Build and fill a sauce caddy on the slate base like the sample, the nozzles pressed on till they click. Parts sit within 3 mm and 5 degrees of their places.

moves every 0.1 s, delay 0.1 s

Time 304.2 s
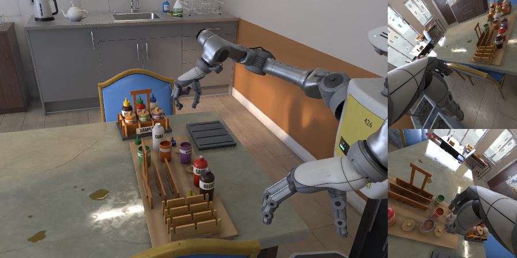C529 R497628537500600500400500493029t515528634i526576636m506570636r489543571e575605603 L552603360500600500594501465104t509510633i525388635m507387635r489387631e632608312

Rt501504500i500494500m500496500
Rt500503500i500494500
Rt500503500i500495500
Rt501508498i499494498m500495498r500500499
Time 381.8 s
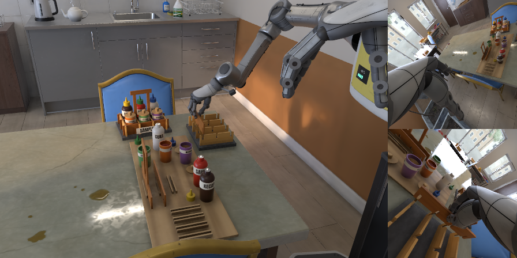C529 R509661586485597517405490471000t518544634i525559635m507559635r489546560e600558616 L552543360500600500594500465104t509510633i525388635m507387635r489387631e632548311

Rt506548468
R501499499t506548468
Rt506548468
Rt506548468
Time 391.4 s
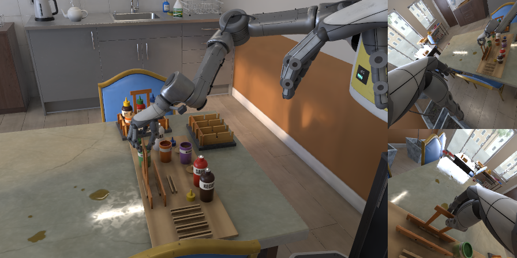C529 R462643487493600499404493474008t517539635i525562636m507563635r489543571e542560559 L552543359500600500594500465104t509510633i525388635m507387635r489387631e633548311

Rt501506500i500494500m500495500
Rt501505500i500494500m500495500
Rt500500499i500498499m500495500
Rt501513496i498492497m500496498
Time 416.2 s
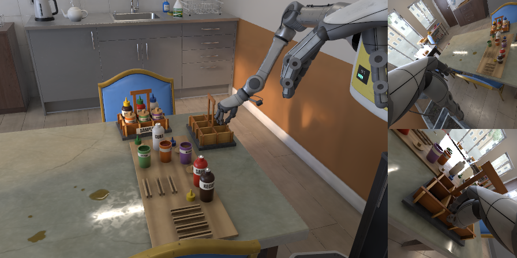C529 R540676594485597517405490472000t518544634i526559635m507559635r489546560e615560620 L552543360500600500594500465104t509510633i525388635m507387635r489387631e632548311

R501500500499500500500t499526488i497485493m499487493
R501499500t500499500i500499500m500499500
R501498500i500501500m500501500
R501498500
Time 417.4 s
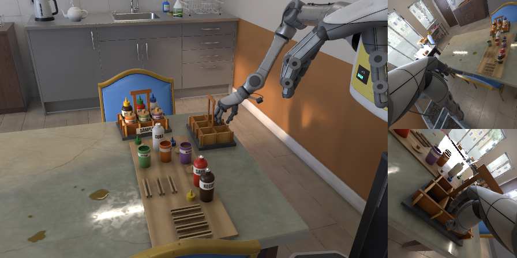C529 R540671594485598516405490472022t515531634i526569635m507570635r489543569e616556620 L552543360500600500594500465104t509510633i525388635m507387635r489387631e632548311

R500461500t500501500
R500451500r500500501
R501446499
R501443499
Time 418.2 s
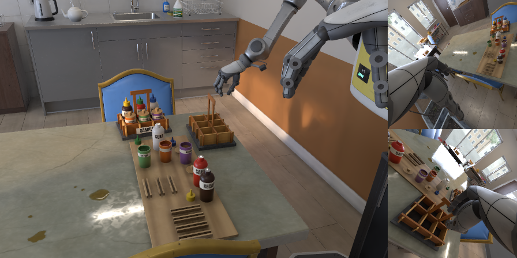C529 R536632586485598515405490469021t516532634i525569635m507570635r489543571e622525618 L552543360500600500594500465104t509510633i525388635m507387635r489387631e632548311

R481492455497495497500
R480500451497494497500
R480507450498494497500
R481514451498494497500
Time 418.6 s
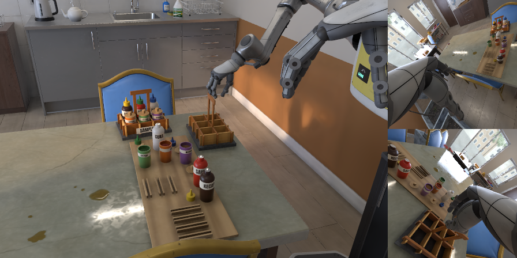C529 R527633566489599509408494462021t516532634i525569635m507570635r489543571e614534619 L552543360500600500594500465104t509510633i525388635m507387635r489387631e632548311

R481519452498494498500
R481522453498494498500e459534488
R481523454498495498500
R481523454498495497500
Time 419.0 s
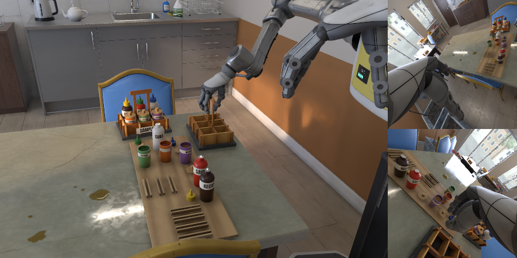C529 R518643547493600506411496455021t516532634i525569635m507570635r489543571e597549615 L552543360500600500594500465104t509510633i525388635m507387635r489387631e632548312

R482524454497495497500
R482526456498495497500
R483529458498495498500
R483531458498495498500
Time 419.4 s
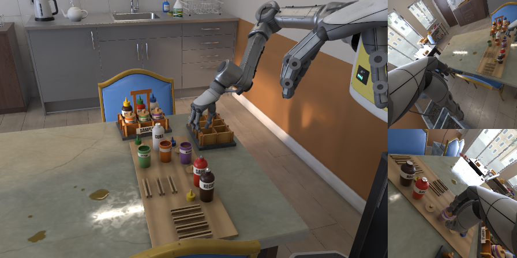C529 R509655528497600502415498448021t516532634i525569635m507570635r489543571e581562606 L552543360500600500594500465104t509510633i525388635m507387635r489387631e632548311

R485534462498495498500e470530469
R487537468498496498500
R491535478
R496531487499499500500
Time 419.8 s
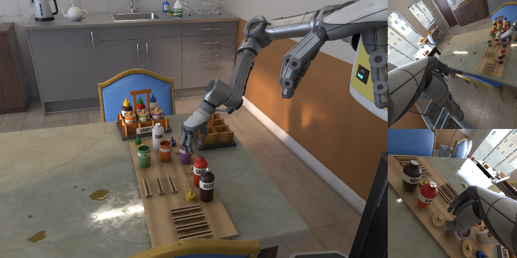C529 R504668517500600500417500444021t516532634i525569635m507570635r489543571e570575594 L552544359500600500594500465104t509510633i525388635m507387635r489387631e632548311

R498523495
R501518499
R501511500500500500500
R501505500
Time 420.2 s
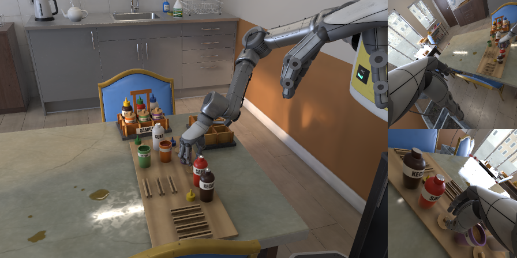C529 R504676515500600500417500444021t516532634i525569635m507570635r489543571e570582591 L552543360500600500594500465104t509510633i525388635m507387635r489387631e633548311

hold
hold
hold
R501505501
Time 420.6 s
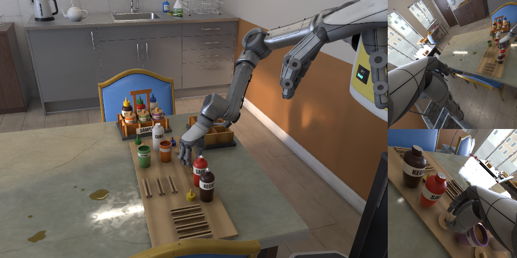C529 R503677515500600500417500444021t516532634i525569635m507570635r489543571e570582591 L552543360500600500594500465104t509510633i525388635m507387635r489387631e633548311

R501511501
R501511501
R500508501
hold
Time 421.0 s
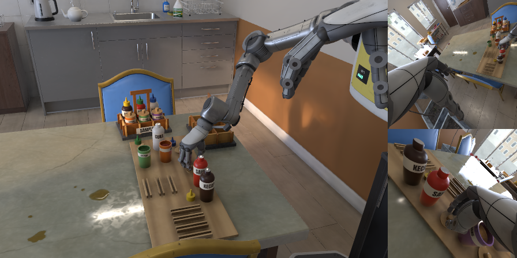C529 R503681515500600500417500444021t516532634i525569635m507570635r489543571e571585589 L552543360500600500594500465104t509510633i525388635m507387635r489387631e632548311

hold
R501499501
hold
hold
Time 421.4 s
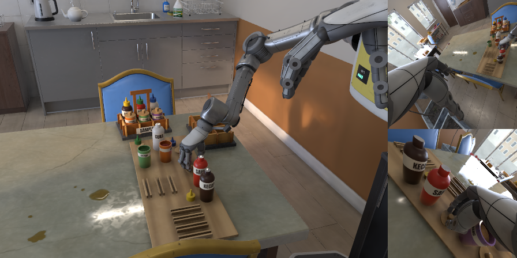C529 R503681515500600500417500444021t516532634i525569635m507570635r489543571e571586589 L552543360500600500594500465104t509510633i525388635m507387635r489387631e632548311

hold
hold
hold
hold
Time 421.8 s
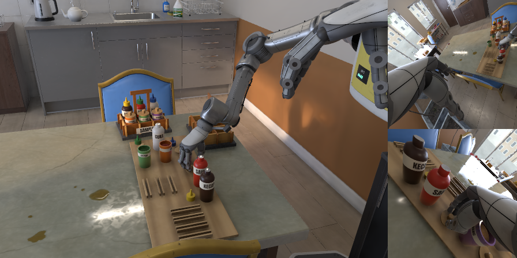C529 R503681515500600500417500444021t516532634i525569635m507570635r489543571e571586589 L552543360500600500594500465104t509510633i525388635m507387635r489387631e632548311

Rt500502500i500497500m500498500
Rt501504500i500495500m500496500
hold
Rt501503500i500495500m500496500
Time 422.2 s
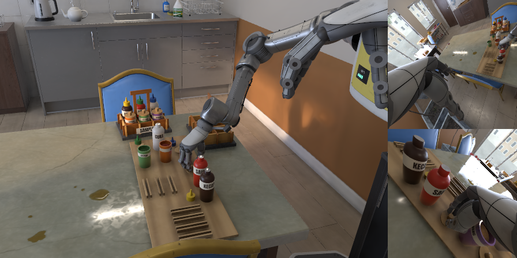C529 R503681515500600500417500444013t516536634i525564635m507566635r489543571e571586589 L552543360500600500594500465104t509510633i525388635m507387635r489387631e632548311

Rt500503500i500495500m500496500
Rt500503500i500495500m500496500
Rt500499500i500499499m500496500
R501500501t500502499i500498499m500500499
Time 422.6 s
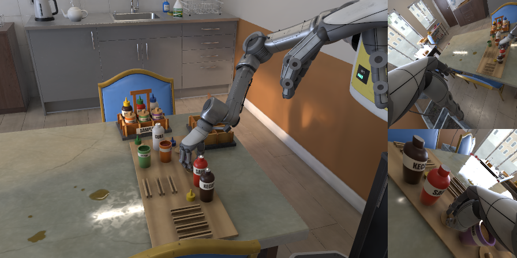C529 R503681515500600500417500444010t516536634i526561636m507563635r489543571e571586589 L552543360500600500594500465104t509510633i525388635m507387635r489387631e632548311

Rt501508498i499496499m500498499r500500499
Rt501512497i499495499m500497499r500500497
R501495501t501509498i499496499m500497499
R501488501t501509497i499495498m500496498r500500497
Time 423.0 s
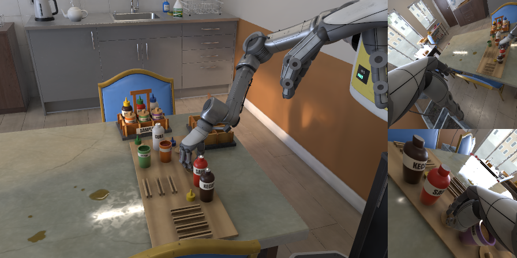C529 R503681515500600500417500444008t517538634i526561636m507563635r489543568e571585590 L552543360500600500594500465104t509510633i525388635m507387635r489387631e632548311

R500478501t500508498i499494498r500500497
R500468501t501509497r500500497e493474507
R499459504t501509497r500500497e493466509
R498454508500501500500t501510497r500501497e495461511
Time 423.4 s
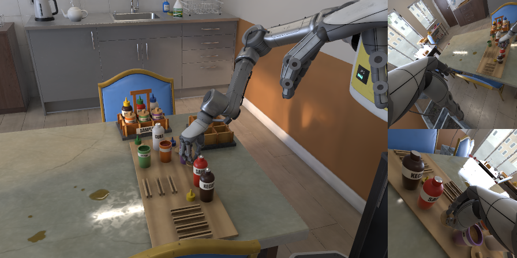C529 R503666516500600500417500444007t517538634i526560636m507562635r489543564e570576593 L552543360500600500594500465104t509510633i525388635m507387635r489387631e633548311

R494459516500503500500t501510497i498494498m500496498r500501497
R490471526500504500500t501512496i498493497m499495498
R488486531500504499500t501512496r500501498
R488498529500504499500t501512496
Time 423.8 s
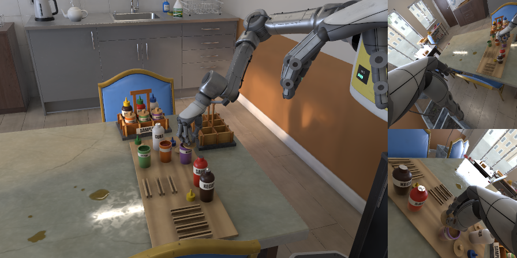C529 R500656525500600500415500448007t517539634i526560635m506562634r489544562e571564598 L552543360500600500594500465104t509510633i525388635m507387635r489387631e632548311

R490506523500504500500t501511497r500501499
R494509515t501511497r500502499
R498508508t501511497
R501504503t501511497
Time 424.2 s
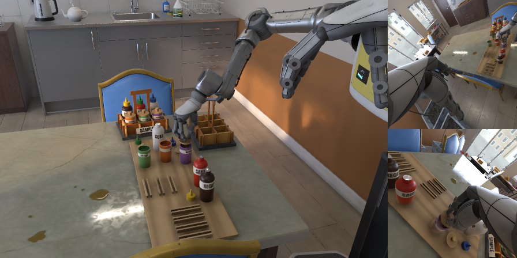C529 R497660532500600499413500451006t517539634i526560635m506562634r489547560e573565599 L552543360500600500594500465104t509510633i525388635m507387635r489387631e632548311

Rt501511497
Rt500511496
Rt500511496
R501500500t500511496
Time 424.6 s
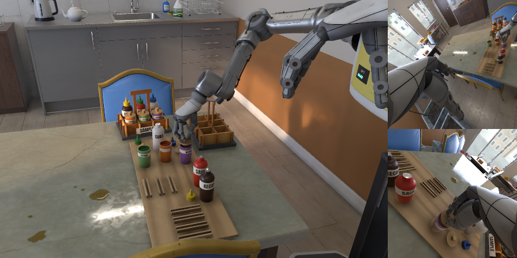C529 R497660532500600500413500451006t517539634i526561635m506562634r489547560e573565599 L552543360500600500594500465104t509510633i525388635m507387635r489387631e632548311

R501502500499500500500t500511497
R501504500t500511497
R501506500t500511497
R501507500t500511496
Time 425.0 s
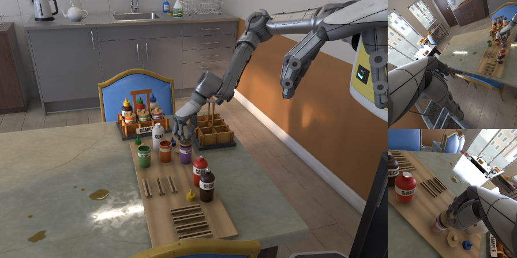C529 R497662532500600499413499451006t517539634i526561635m506562634r489547560e573567599 L552543360500600500594500465104t509510633i525388635m507387635r489387631e632548311

R501506501t500511496i498493498
R501503501t500511496
Rt500511497
Rt500511496
